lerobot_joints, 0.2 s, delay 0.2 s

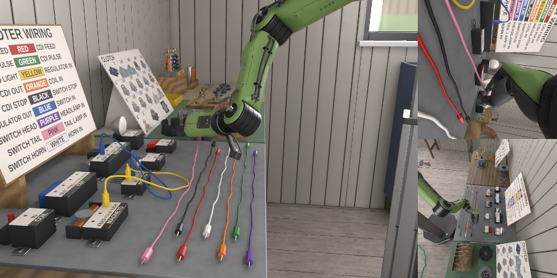R joints -46 60 97 -100 77, 60 -632 58, -78 -39 -49, 37 -92 14, 1, tips 14 35 125, 16 58 126, 6 45 65, -10 42 58. Torso joints 772. Base. Camera 986 -132 358, -86 -44 -28, -45 89 0
{"j1.pos": -46.4, "j2.pos": 60.0, "j3.pos": 96.6, "j4.pos": -99.6, "j5.pos": 76.7, "grip.pos": 1, "thumb_x.pos": 14.2, "thumb_y.pos": 35.1, "thumb_z.pos": 124.6, "index_x.pos": 16.0, "index_y.pos": 57.5, "index_z.pos": 126.4, "middle_x.pos": 6.4, "middle_y.pos": 44.6, "middle_z.pos": 64.9, "ring_x.pos": -9.8, "ring_y.pos": 41.6, "ring_z.pos": 57.7, "t1.pos": 772.3, "forward.pos": 0.0, "left.pos": 0.0, "turn_left.pos": 0.0}

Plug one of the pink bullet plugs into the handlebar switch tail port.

{"j1.pos": -46.2, "j2.pos": 60.5, "j3.pos": 97.1, "j4.pos": -100.4, "j5.pos": 76.7, "grip.pos": 0, "thumb_x.pos": 15.7, "thumb_y.pos": 43.5, "thumb_z.pos": 122.3, "index_x.pos": 17.6, "index_y.pos": 48.0, "index_z.pos": 123.5, "middle_x.pos": 6.4, "middle_y.pos": 44.7, "middle_z.pos": 64.8, "ring_x.pos": -9.8, "ring_y.pos": 41.2, "ring_z.pos": 57.6, "t1.pos": 772.4, "forward.pos": 0.0, "left.pos": 0.0, "turn_left.pos": 0.0}
